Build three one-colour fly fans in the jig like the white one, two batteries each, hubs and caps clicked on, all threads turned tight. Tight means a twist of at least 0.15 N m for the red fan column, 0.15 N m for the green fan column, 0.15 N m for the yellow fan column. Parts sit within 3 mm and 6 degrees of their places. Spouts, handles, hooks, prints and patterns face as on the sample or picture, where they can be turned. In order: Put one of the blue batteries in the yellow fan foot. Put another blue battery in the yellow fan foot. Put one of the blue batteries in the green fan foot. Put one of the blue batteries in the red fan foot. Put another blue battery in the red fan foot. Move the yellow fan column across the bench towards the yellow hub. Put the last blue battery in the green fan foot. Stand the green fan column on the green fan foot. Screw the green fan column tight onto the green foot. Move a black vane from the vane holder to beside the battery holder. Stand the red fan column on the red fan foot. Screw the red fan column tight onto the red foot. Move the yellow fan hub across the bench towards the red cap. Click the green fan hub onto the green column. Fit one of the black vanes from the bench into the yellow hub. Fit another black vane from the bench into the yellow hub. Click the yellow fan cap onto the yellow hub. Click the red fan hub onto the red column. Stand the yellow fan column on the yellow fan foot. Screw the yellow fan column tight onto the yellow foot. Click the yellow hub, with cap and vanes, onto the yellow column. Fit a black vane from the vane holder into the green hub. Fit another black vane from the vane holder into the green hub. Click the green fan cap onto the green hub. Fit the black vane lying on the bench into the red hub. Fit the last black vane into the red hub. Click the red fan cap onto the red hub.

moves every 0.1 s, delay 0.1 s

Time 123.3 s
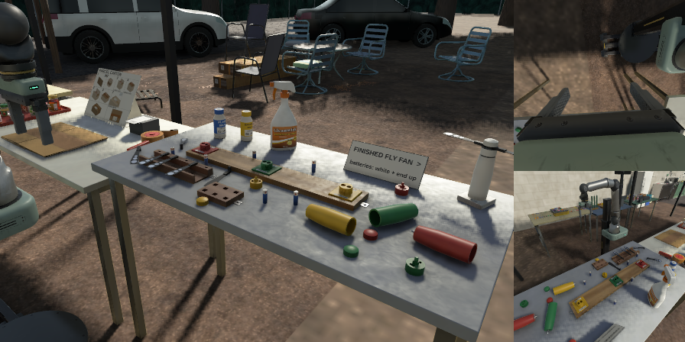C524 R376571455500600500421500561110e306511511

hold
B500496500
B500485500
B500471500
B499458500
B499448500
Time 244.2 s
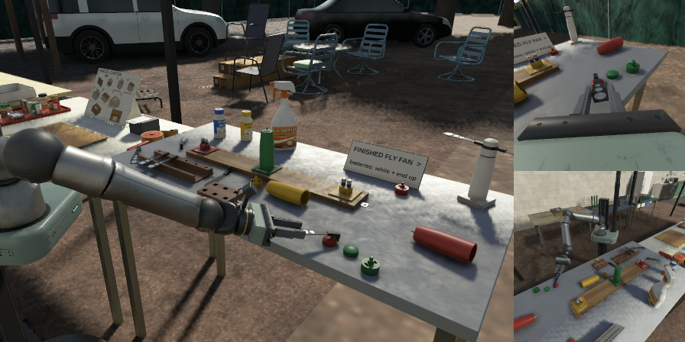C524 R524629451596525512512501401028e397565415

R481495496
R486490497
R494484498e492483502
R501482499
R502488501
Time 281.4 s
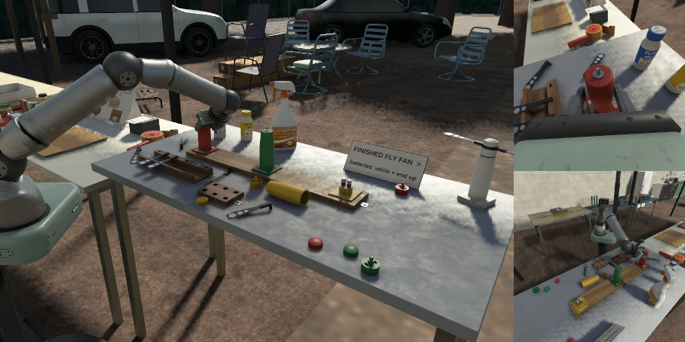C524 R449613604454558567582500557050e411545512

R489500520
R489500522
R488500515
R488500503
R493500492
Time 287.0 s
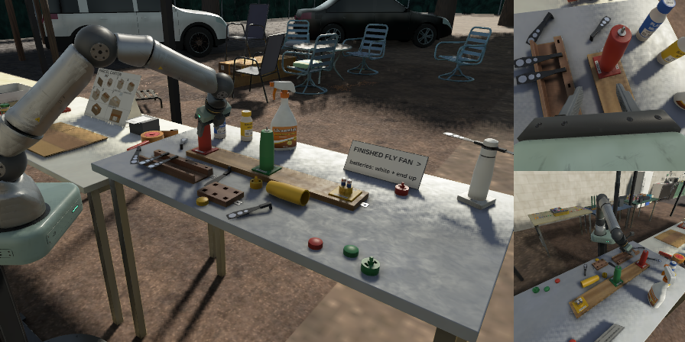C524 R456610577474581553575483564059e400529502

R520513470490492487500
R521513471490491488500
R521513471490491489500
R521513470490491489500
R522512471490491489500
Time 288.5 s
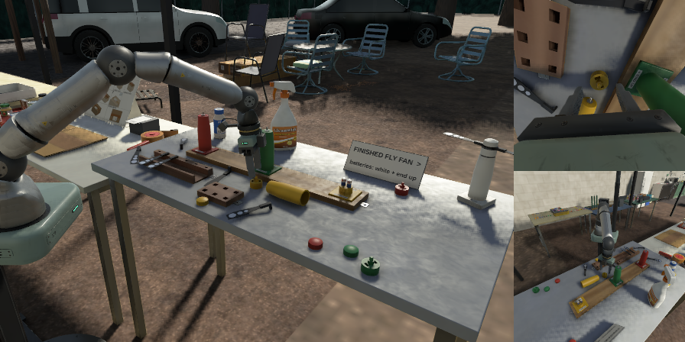C524 R497629535513599496527500596059e409541507

hold
R500500500
R500502501
R500513501501499500500
R500524501
R501526500
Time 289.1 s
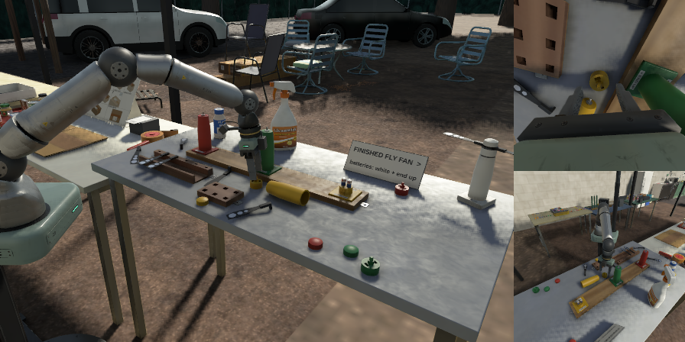C524 R498632535513599497526500597059e410542508

R500521501500500499500
R500513500
hold
R500500500
hold
R500500500500500500472
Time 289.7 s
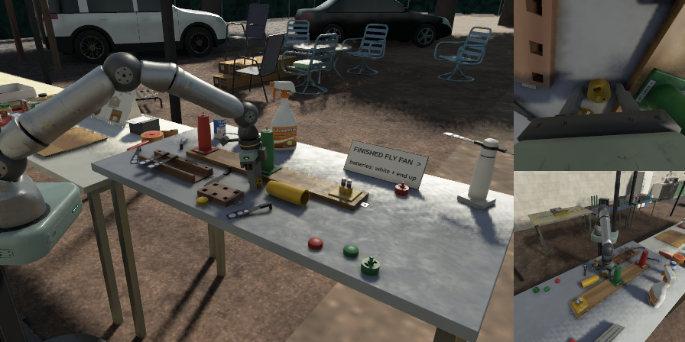C524 R498640535514599497526500597059e412545509

hold
hold
hold
R500497500
R499486497500500500492
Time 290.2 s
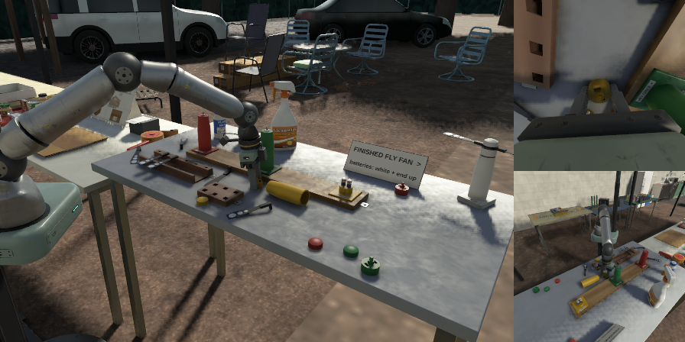C524 R498640535514599497526500597038e412545509

R497475492
R493472478500499500500
R491477465
R497483457500498500500
R507490455
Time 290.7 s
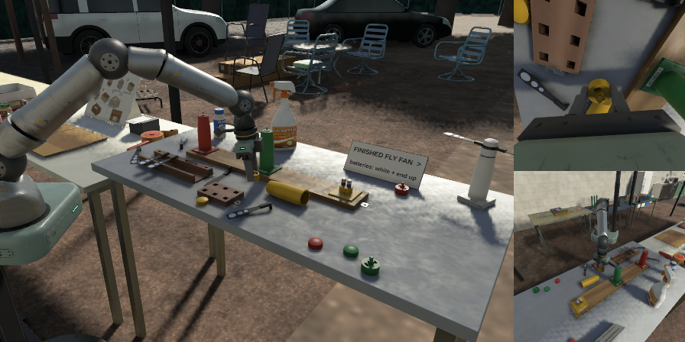C524 R495628523514599497524500597038e407536503

R515496455500498501500
R520499455500498501500
R523500456500498500500
R524502457500498499500
R527505461
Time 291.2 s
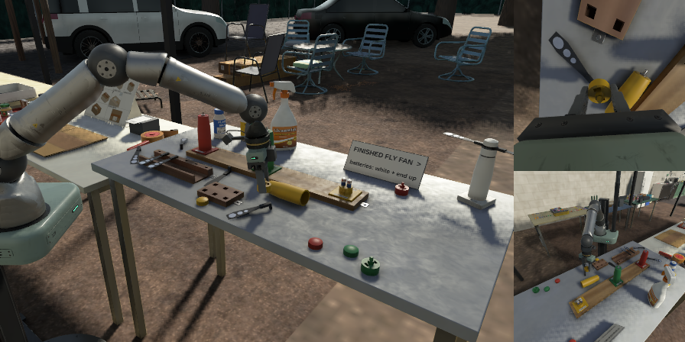C524 R505626499514599498520499598038e411538490

R531509465499499500500
R534512470499498500500
R532515475
R523517484
R512517493
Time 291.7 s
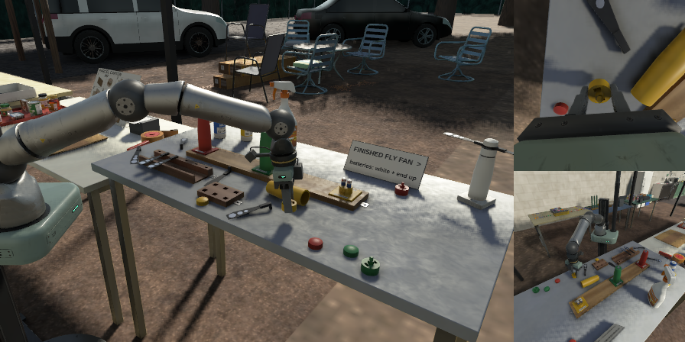C524 R521633482513599497518500598038e423557482

R505510498
hold
R500500500
hold
hold
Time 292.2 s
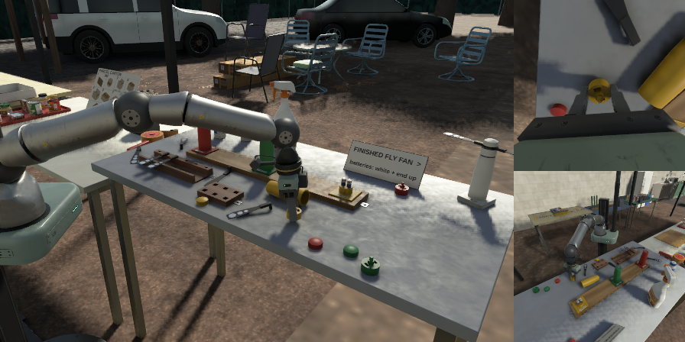C524 R523636481514599497518500598038e426564481

R500505500
R499510500501499500500
R499510500
R500506500
R500504500
R500502500
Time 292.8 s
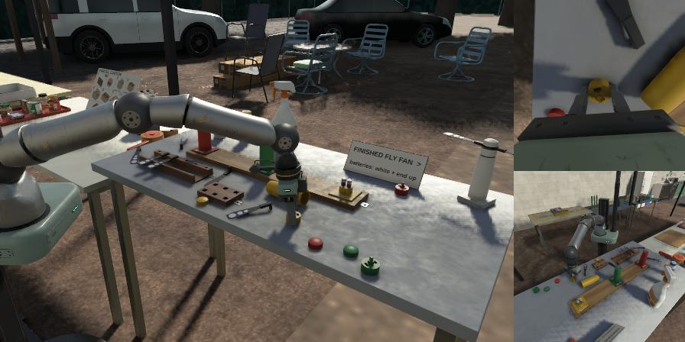C524 R523640481514599498517499599038e426565481

hold
hold
R500501500500500500522
hold
hold
hold
